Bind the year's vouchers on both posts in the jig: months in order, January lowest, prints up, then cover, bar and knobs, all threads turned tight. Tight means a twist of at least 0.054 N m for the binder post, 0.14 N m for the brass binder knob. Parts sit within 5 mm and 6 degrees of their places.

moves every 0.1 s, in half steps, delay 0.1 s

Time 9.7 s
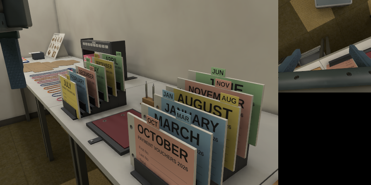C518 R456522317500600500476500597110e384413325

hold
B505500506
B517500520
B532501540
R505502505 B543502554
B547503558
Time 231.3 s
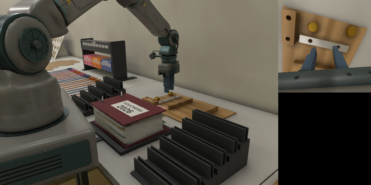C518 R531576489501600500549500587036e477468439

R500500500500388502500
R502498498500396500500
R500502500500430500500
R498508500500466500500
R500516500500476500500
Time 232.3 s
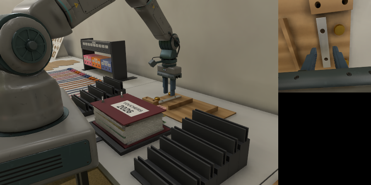C518 R531581489500600500443500582036e487469434

hold
R500500500
hold
R500502500
R500508500500500500497
R500516500
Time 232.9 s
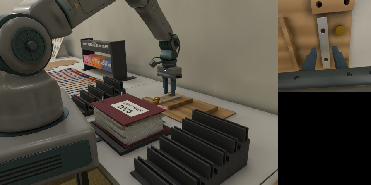C518 R531581489500600500442500581036e487469434

R500520500
R500524500
R500524500
R500518500
R500508500
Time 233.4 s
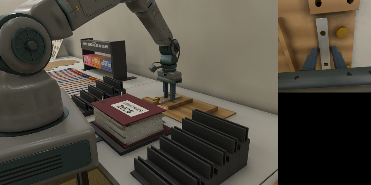C518 R531587489500600500442500581033e488473435

R500504500500500500497
hold
hold
R500498498500500498471
hold
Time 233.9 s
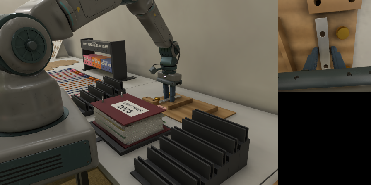C518 R531588489500600500442500581030e488474436

R500500500
hold
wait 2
R500492500
R498480500
R496462497
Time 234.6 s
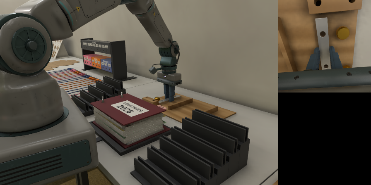C518 R531588489501600500442501581021e488473436

R493446493
R480432483
R467424475
R456422468
R449428461
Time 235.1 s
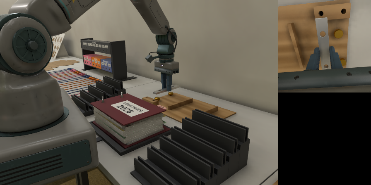C518 R527573486501600500442500581021e483460431

R440444451
R433462444
R425478441
R420486439
R418490436
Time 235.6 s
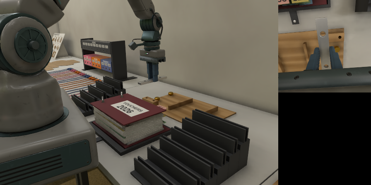C518 R510559472501600500442500581021e472440420

R420490437
R420490437498500502500
R420492439
R423496441
R431500446
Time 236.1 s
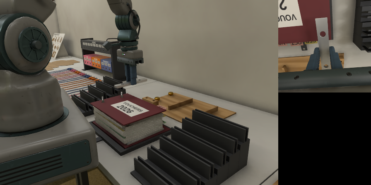C518 R488557455501600500442501581021e460428410

R441508456
R454516465
R471514476
R482508485
R491504493
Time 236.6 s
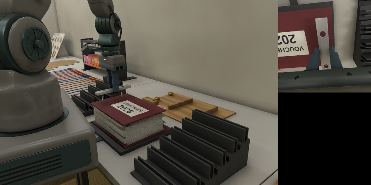C518 R473559444501600500442501581021e454424406

hold
hold
hold
R502502500
R502506500
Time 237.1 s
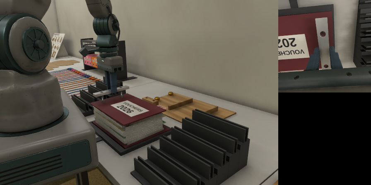C518 R472560443501600500442501581021e453424406

R502514500
R502522500502500502500
R500524498
R500522498
R500518500
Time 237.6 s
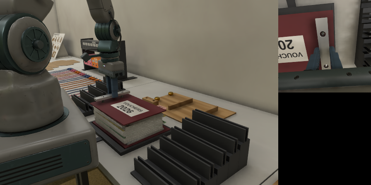C518 R473565443499600500442500581021e456426409

R500512502500500500510
R500504500500500500509
R500500498
hold
hold
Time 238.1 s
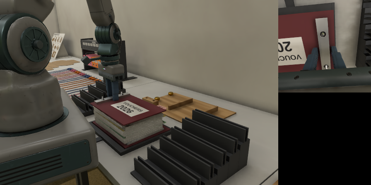C518 R473567443500600500442500581030e457428411

hold
R500500500
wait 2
R500492500
R500480502
R509468509498496498500
R521462523498492498504
R540468546500484500500
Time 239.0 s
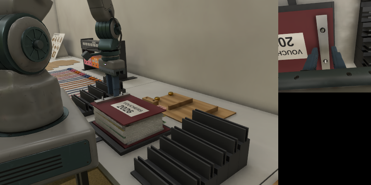C518 R474562445501600500440501580030e456426409

R560478565500478500506
R573488573500476500500
R574496577500474500500
R572510577502474500500
R570524576502474500500
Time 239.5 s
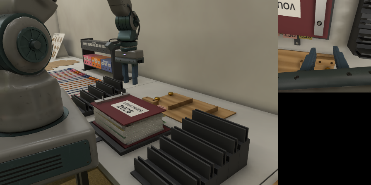C518 R491558463500600499425501566038e463431413

R571534574500474500500
R569540572500474500500
R563546567502474498500
R556552560502474498500
R548556551500474500500
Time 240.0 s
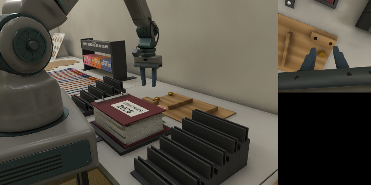C518 R509569482500600500411500545038e477448425

R539556542500476500500
R528544530502482498500
R516528518502482498500
R507512507502448500500
R502504502500410500500
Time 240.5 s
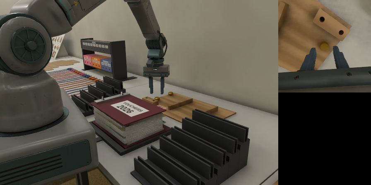C518 R517580491500600500403500524038e485464432

R502498498500394500500
R498498500500390500500
R498500500500388500500
R500500500500388500500
R500500500500390500500
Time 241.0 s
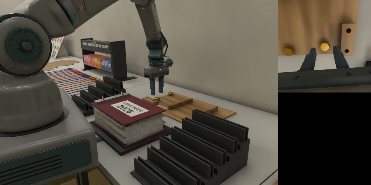C518 R517580491500600499428500430038e493466427

R500500498500390500500
R500500498500390500500
R500500500502396500500
R500500500502434500500
hold
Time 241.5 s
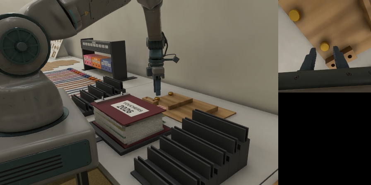C518 R517580491500600500518500402038e501470422

hold
hold
R500504500
R500508500498500500500
R500516500
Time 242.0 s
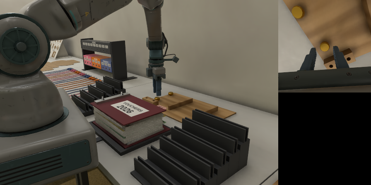C518 R517581491500600500522500402038e502470421

R500524500
R500528498
R500526500500498500500
R498520500
R498512500
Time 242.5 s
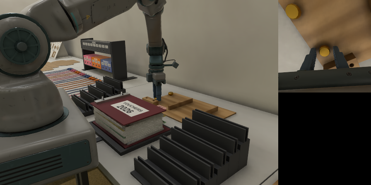C518 R517587491500600499523499403038e503474423

hold
hold
R500500500500500500462
hold
hold
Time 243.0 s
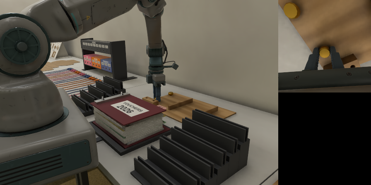C518 R517588491500600499523499403024e503475424

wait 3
R500492500500496500500
R500480500500488500500
R495464495502478502500
R488450486502472502500
R476440470500466500500
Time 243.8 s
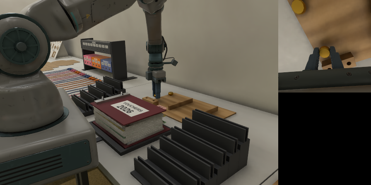C518 R516583490500600500534500406024e503473422

R461436460500464500500
R450436451500464500500
R447438446498462500500
R443446444498462500500
R440456439500464500500
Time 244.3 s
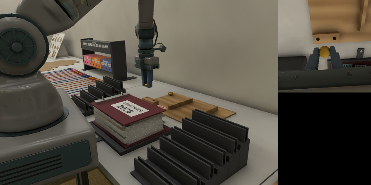C518 R504566478501600500564500423024e500455411

R436468435500464502500
R433478432498462502500
R433484430498462500500
R433486430500464500500
R431486430500464502500
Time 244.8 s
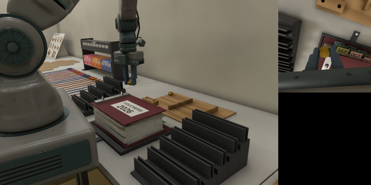C518 R487559460501600500586499450024e494440399

R431486432500464502500
R436492435500464500500
R442498440498462500500
R450506449498464502500
R459514460500468502500
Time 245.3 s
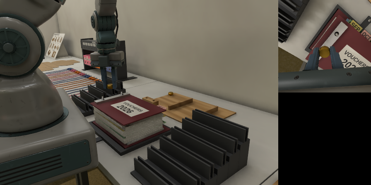C518 R469557442501600500598499482024e486431390

R471514474500476502500
R484510484500484500500
R493506493
hold
hold
